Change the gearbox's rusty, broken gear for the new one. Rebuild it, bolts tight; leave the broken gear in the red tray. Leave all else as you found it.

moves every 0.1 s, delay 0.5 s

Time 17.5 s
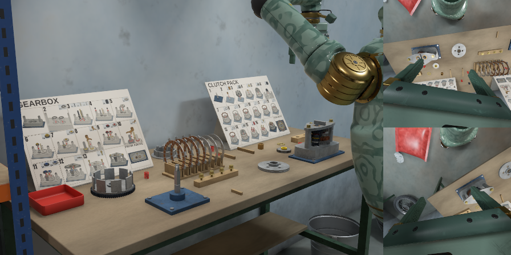C513 R666530628500600501407500464110e736495616 L594519613501600500407501463110e549473556

R500481500e500477495 L499482500e504481498
R499486500e500480496 L499486500500500500500e503484499
R499492500499500500500e500487498 L499492500e501490500
R500498500 L500497501
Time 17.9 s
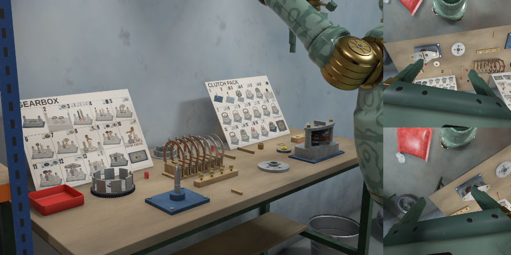C513 R666522628500600501407500464110e735485613 L594511613501600500407501463110e552464554

hold
hold
L500498499500500500500
R500498499
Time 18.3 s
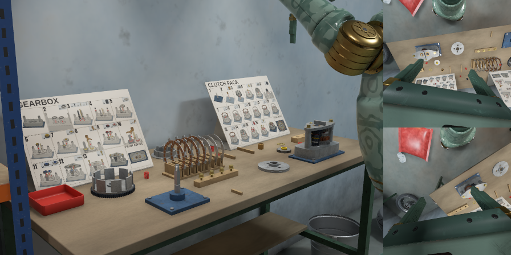C513 R666516628500600501407500464110e735476612 L594505613500600500407500463110e553458554

B501499501
B503496504
B506492509
B510488513
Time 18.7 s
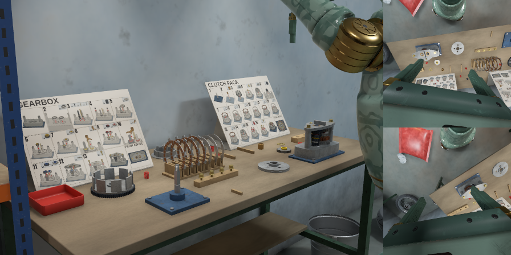C513 R666516629500600500407500464110e735476612 L594505614501600500407500463110e553458554

B514483518
B517479523
B519476526
B522473529
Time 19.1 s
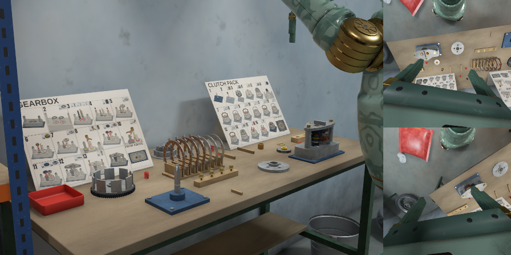C513 R665516630500600501407500463110e735476615 L593505615501600500407500462110e553458554

B524470532
B526469535
B527468536
B528467536
